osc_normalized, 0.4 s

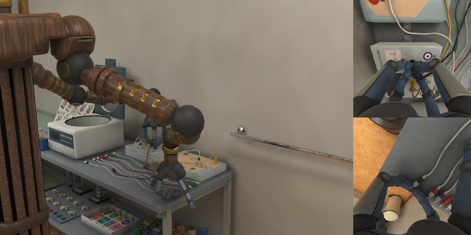R 455 -336 5, -1 0 -100, 99 -16 -1, 12, tips 0 -16 163, 146 0 157, 0 16 163, -146 0 157. L 777 100 87, 1 0 -100, -71 -70 0, 5, tips 0 14 177, 13 0 178, 0 -10 178, -12 0 178. Base. Camera -650 -1413 755, 71 66 -24, 68 -73 -1

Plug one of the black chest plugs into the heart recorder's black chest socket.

[0.003, 0.000, -0.002, 0.000, 0.000, 0.000, 1.00, 0.000, 0.043, 0.000, 0.000, 0.000, 0.000, 0.000, -0.040, 0.002, 0.000, 0.000, 0.000, 0.005, -0.003, 0.071, 0.000, 0.000, 0.000, 0.91, 0.000, 0.180, 0.123, 0.239, 0.001, 0.200, 0.001, -0.252, 0.212, -0.255, -0.001, 0.210, 0.000, 0.000, 0.000]
